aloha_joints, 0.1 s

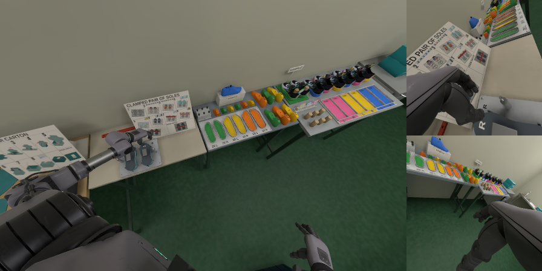R joints -51 58 134 2 -45 57, 296 -373 251, 0 0 -100, 100 0 0, 96, tips 15 -12 123, 26 105 124, 5 106 125, -16 106 122, -40 102 103. L joints -32 52 94 46 -24 6, 322 543 123, 0 0 -100, -100 2 0, 37, tips 15 -20 125, 23 -72 126, 5 -72 125, -11 -40 66, -27 -38 59. Torso joints 657. Base. Head 32 64. Camera 213 33 949, 37 23 -90, 53 -85 0
[-0.563, 0.906, 1.648, 0.803, -0.416, 0.100, 0.38, 0.015, -0.020, 0.125, 0.023, -0.072, 0.126, 0.005, -0.072, 0.125, -0.011, -0.040, 0.066, -0.027, -0.038, 0.059, -0.893, 1.018, 2.331, 0.039, -0.778, 0.990, 1.00, 0.015, -0.012, 0.123, 0.026, 0.105, 0.124, 0.005, 0.106, 0.125, -0.016, 0.106, 0.122, -0.040, 0.102, 0.103, 0.657, 0.000, 0.000, 0.000, 0.557, 1.116]

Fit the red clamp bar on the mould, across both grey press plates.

[-0.576, 0.873, 1.583, 0.514, -0.390, 0.489, 0.39, 0.015, -0.020, 0.125, 0.023, -0.073, 0.126, 0.005, -0.072, 0.125, -0.011, -0.040, 0.066, -0.027, -0.038, 0.059, -0.893, 1.021, 2.331, 0.038, -0.777, 0.994, 1.00, 0.015, -0.012, 0.123, 0.026, 0.105, 0.124, 0.005, 0.106, 0.125, -0.016, 0.106, 0.122, -0.040, 0.102, 0.103, 0.657, 0.000, 0.000, 0.000, 0.557, 1.116]
